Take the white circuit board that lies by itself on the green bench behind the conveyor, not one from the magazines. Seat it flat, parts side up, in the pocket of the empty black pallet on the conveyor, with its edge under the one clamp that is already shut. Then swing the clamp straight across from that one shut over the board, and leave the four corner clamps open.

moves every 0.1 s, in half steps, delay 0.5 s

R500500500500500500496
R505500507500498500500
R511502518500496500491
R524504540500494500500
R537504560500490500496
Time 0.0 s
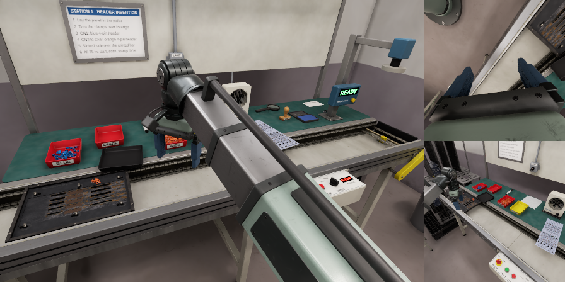C530 R479592384500600500408500539094e492542364

R552506583500486500500
R562508598500482500496
R570510612500480500500
R572510614500480500496
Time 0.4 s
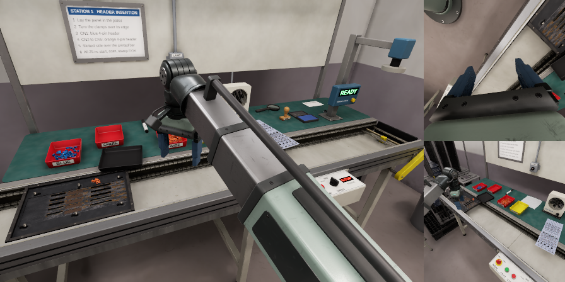C530 R481592388500600500407500537085e494542368

R570512612502480500500
R572514614502480498495
R570514610500482498500
R570514612500482498496
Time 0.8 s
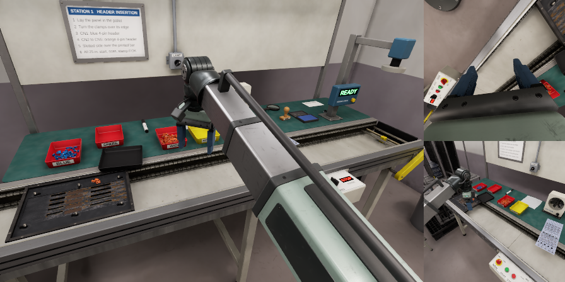C530 R494594407500600500403500525077e504543386

R568514609500480500500
R572516612502480500496
R572518612502480500500
R570518612500480498500
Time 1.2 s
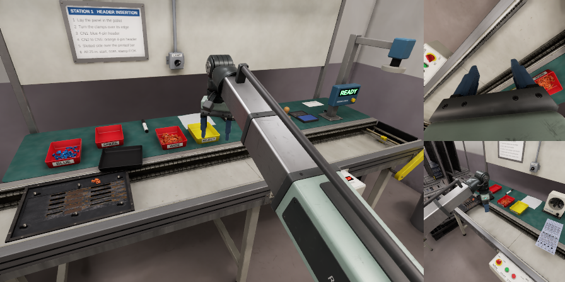C530 R509596430500600500401500512068e516545408

R568520611500480498500
R572522612500480500500
R571524608502480500500
R569526607502482500497
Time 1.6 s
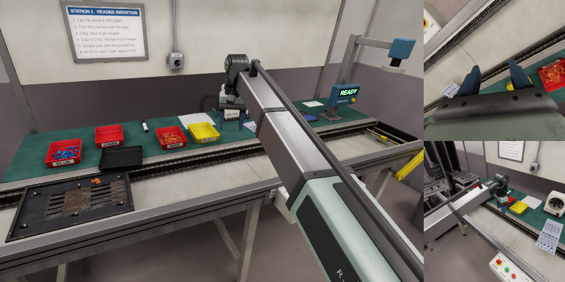C530 R524600453499600500400499498060e529547429

R568528609500482500500
R568530609500480500500
R567536609500480498500
R569540607500480498500
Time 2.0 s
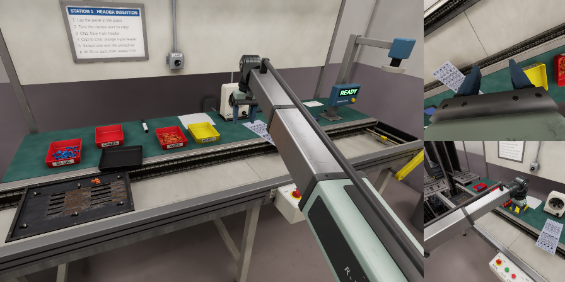C530 R538604476500600500401500483060e541551452

R563544603502480500500
R567552603502480500500
R557554592500482500500
R551552578500484500500
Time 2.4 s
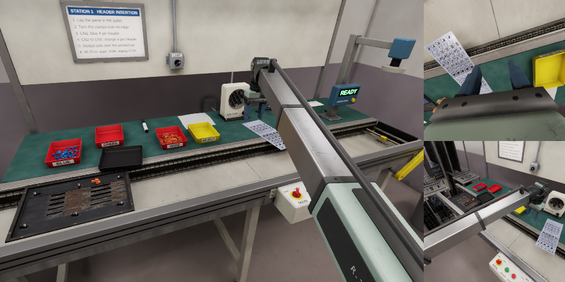C530 R553611499500600500405500470057e554557474

R536542556500488500500
R523530538502492498500
R511514520
R507508507
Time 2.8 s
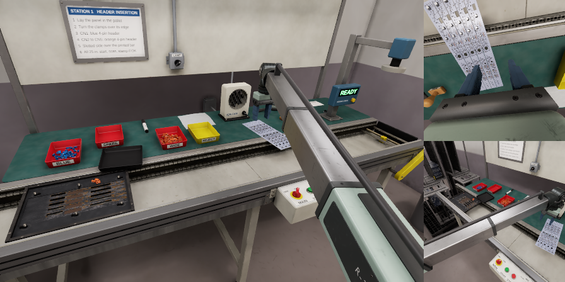C530 R566621519500600500410500457057e566566495

R502502500500500500500
hold
hold
hold
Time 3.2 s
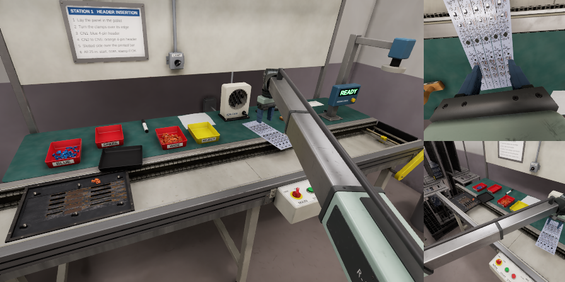C530 R571627528500600500413500451057e571572503

R499510506
R500522512
R499536518
R499544520500498500500
R498542514
R499534506
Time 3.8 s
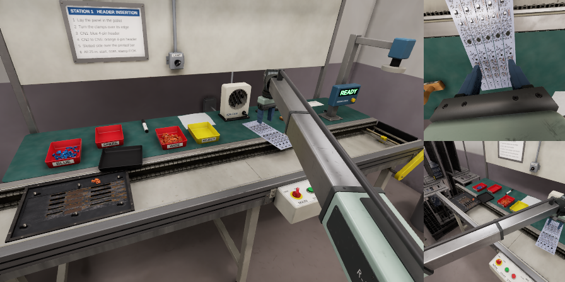C530 R572628528500600500413500451057e571572503

R500524502
R500516500
R500506500
hold
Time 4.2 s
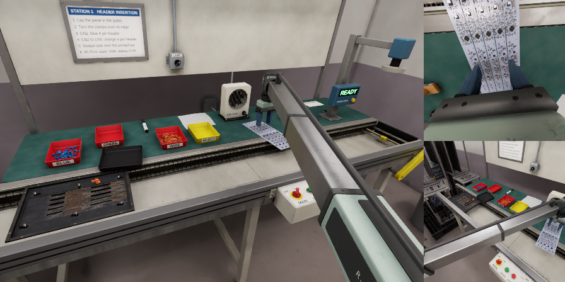C530 R571635532500600500413500450057e571580507

R500500500500500500490
hold
hold
hold
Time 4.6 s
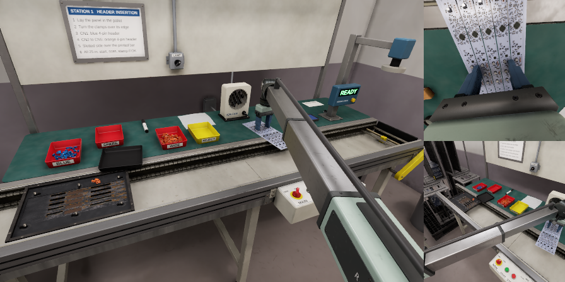C530 R571640532500600500413500450057e571583507

hold
hold
hold
hold
R500494500
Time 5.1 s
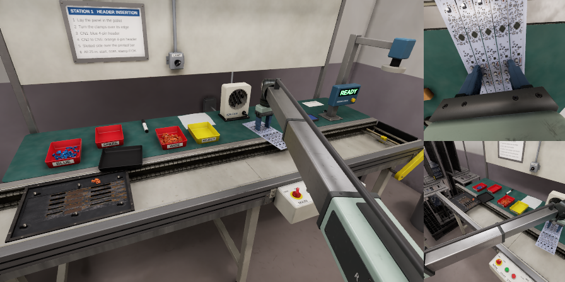C530 R571640532500600500413500450050e571583507

R500486500
R499466496
R495450491
R485434476498504500500
R472428459498508500500
R453432438500516500500
R438450426500522498500
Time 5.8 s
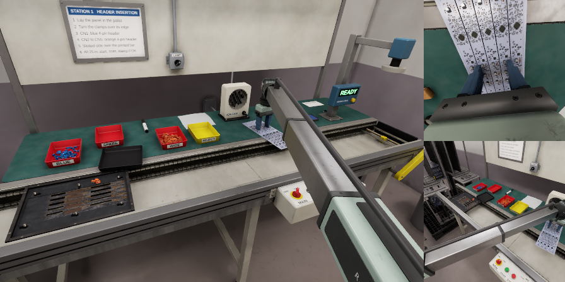C530 R571638532500600500413500450050e571580507

R426466414500526498500
R418480411500528498500
R409488407500532498500
R410490412501532496500
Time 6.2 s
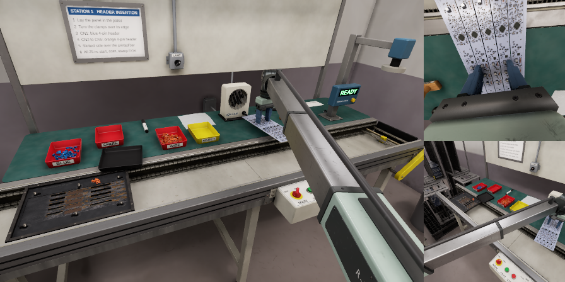C530 R567625526500600500411500454050e566568499

R408492413501532496500
R406494415500530498500
R402496414498532498500
R403498417498532498500
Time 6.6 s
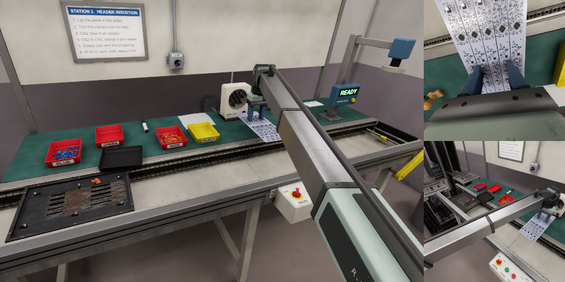C530 R551618508501600501404502472050e550563481

R401498416498532498500
R401498416500532498500
R403498419500530498500
R401500418498530498500
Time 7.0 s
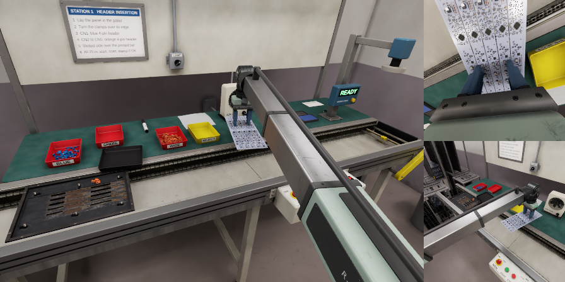C530 R532617491504600501400504494050e531562464

R401500420498532498500
R401500420498532498500
R399500420498532498500
R398502422498532500500
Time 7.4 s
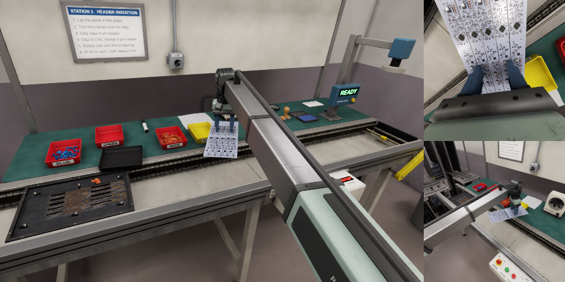C530 R512617474506600500402506518050e512562448

R400502422498530500500
R398502422498530500500
R396502422498532498500
R396504424496532497500
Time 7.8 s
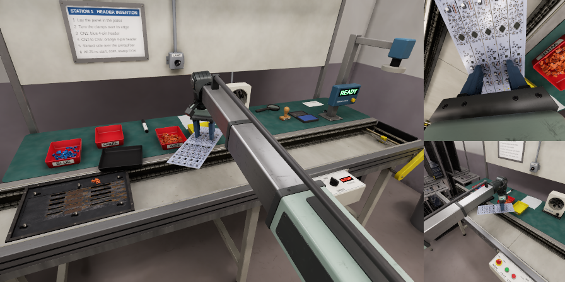C530 R491617457508600498409508540050e493563433

R398504426496532497500
R396504426498532500500
R394504423498532500500
R394506423498532500500
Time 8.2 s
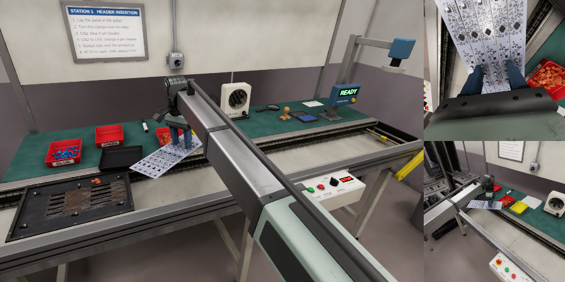C530 R469617441508600495420509559050e474563420

R394508425496532499500
R394512425496530499500
R396516428498526500500
R401522433498520500500
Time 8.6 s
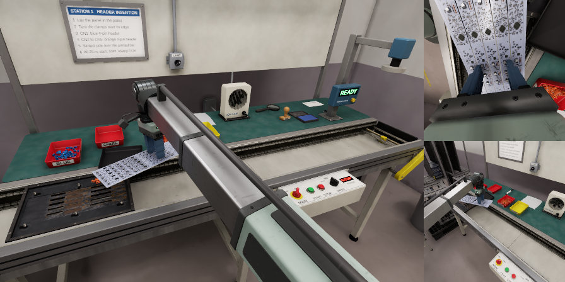C530 R448618425509599492436511576050e455564408

R410526442498516500500
R428530455
R450526468500504502500
R470520481
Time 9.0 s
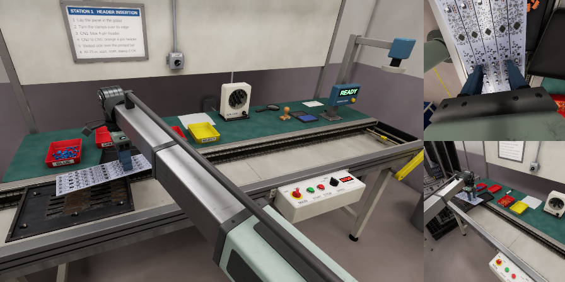C530 R426620410508599489454514588050e436567396

R487510492
hold
R500498500
hold
